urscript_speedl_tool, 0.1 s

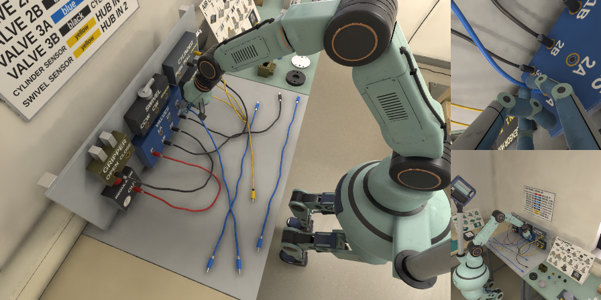R -122 681 577, -39 91 15, -85 -42 31, 16, tips 0 28 102, 10 3 148, -9 3 147. Base. Camera 787, 1 86 51, 100 -1 0

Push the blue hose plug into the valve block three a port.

speedl(in_tool([0.000, 0.000, 0.000, 0.00, 0.00, 0.00]), a=5)
rq_move(233)
set_thumb([0.000, -0.001, -0.015])
set_index([0.000, 0.000, 0.000])
set_middle([0.005, 0.008, -0.014])
set_base([0.000, 0.000, 0.00])
